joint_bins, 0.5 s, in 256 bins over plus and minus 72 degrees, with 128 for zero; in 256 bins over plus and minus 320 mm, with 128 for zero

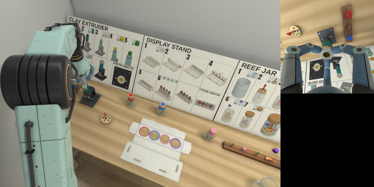R joints -33 24 83 -6 65 -10, 444 285 133, -1 0 -100, 71 71 -1, 30, tips 0 -25 132, 19 11 132, -20 11 132. Torso joints 201. Base. Camera 42 -145 755, 57 22 -79, 40 -92 4

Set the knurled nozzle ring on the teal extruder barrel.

128 128 128 128 128 233 28 128 128 128 128 128 128 128 128 128 128 128 128 128
